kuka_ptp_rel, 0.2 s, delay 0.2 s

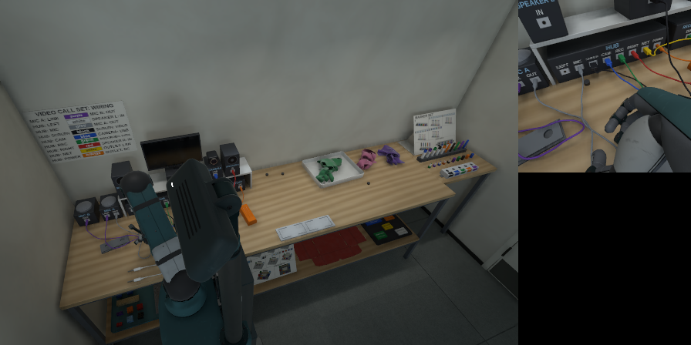R joints 73 46 129 -36 73, 241 -466 114, 67 -21 -72, -56 -77 -30, 16, tips 17 25 106, 17 69 108, 6 44 74. Torso joints 744. Base. Camera 6 494 1282, -27 -70 -66, -94 34 3

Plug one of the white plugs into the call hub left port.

PTP_REL {A1 -1.65, A2 4.47, A3 3.03, A4 -9.01, A5 -10.75}
